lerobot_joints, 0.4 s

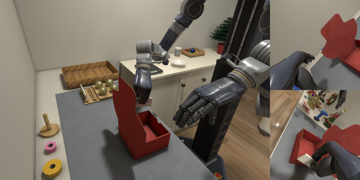R joints 28 31 -60 95 41 -70 -33, 484 -11 130, 18 -2 -98, 38 92 5, 0, tips 15 38 124, 24 52 126, 7 54 125, -10 42 56, -22 42 51. L joints 60 25 -43 117 35 -83 -16, 489 278 245, 26 0 -97, -93 26 -25, 96, tips 15 12 123, 21 -106 124, 4 -106 125, -13 -107 122, -28 -104 102. Torso joints 681. Base. Camera 812 503 545, -42 -75 -51, -88 48 3
{"right_j1.pos": 28.5, "right_j2.pos": 31.4, "right_j3.pos": -60.4, "right_j4.pos": 94.5, "right_j5.pos": 40.6, "right_j6.pos": -69.8, "right_j7.pos": -33.0, "right_grip.pos": 0, "right_thumb_x.pos": 14.8, "right_thumb_y.pos": 38.2, "right_thumb_z.pos": 123.8, "right_index_x.pos": 23.7, "right_index_y.pos": 52.4, "right_index_z.pos": 125.9, "right_middle_x.pos": 6.6, "right_middle_y.pos": 54.1, "right_middle_z.pos": 125.3, "right_ring_x.pos": -10.0, "right_ring_y.pos": 42.1, "right_ring_z.pos": 56.2, "right_little_x.pos": -21.8, "right_little_y.pos": 41.6, "right_little_z.pos": 50.9, "left_j1.pos": 60.1, "left_j2.pos": 24.9, "left_j3.pos": -42.6, "left_j4.pos": 116.5, "left_j5.pos": 35.3, "left_j6.pos": -82.7, "left_j7.pos": -16.1, "left_grip.pos": 100, "left_thumb_x.pos": 15.0, "left_thumb_y.pos": 12.0, "left_thumb_z.pos": 123.1, "left_index_x.pos": 21.1, "left_index_y.pos": -105.7, "left_index_z.pos": 124.2, "left_middle_x.pos": 4.0, "left_middle_y.pos": -106.2, "left_middle_z.pos": 125.3, "left_ring_x.pos": -12.6, "left_ring_y.pos": -106.9, "left_ring_z.pos": 121.5, "left_little_x.pos": -28.2, "left_little_y.pos": -104.4, "left_little_z.pos": 102.2, "t1.pos": 680.8, "forward.pos": 0.0, "left.pos": 0.0, "turn_left.pos": 0.0}

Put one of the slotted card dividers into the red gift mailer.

{"right_j1.pos": 14.4, "right_j2.pos": 42.2, "right_j3.pos": -59.6, "right_j4.pos": 80.0, "right_j5.pos": 54.7, "right_j6.pos": -64.5, "right_j7.pos": -43.3, "right_grip.pos": 0, "right_thumb_x.pos": 15.9, "right_thumb_y.pos": 45.7, "right_thumb_z.pos": 122.0, "right_index_x.pos": 23.2, "right_index_y.pos": 48.1, "right_index_z.pos": 124.0, "right_middle_x.pos": 6.2, "right_middle_y.pos": 51.1, "right_middle_z.pos": 123.5, "right_ring_x.pos": -10.5, "right_ring_y.pos": 41.6, "right_ring_z.pos": 56.7, "right_little_x.pos": -21.3, "right_little_y.pos": 41.2, "right_little_z.pos": 51.2, "left_j1.pos": 60.1, "left_j2.pos": 25.0, "left_j3.pos": -42.6, "left_j4.pos": 116.6, "left_j5.pos": 35.4, "left_j6.pos": -82.8, "left_j7.pos": -16.0, "left_grip.pos": 100, "left_thumb_x.pos": 15.0, "left_thumb_y.pos": 11.9, "left_thumb_z.pos": 123.1, "left_index_x.pos": 21.1, "left_index_y.pos": -105.6, "left_index_z.pos": 124.2, "left_middle_x.pos": 4.0, "left_middle_y.pos": -106.2, "left_middle_z.pos": 125.3, "left_ring_x.pos": -12.6, "left_ring_y.pos": -106.9, "left_ring_z.pos": 121.5, "left_little_x.pos": -28.2, "left_little_y.pos": -104.3, "left_little_z.pos": 102.2, "t1.pos": 680.3, "forward.pos": 0.1, "left.pos": -0.1, "turn_left.pos": 0.0}
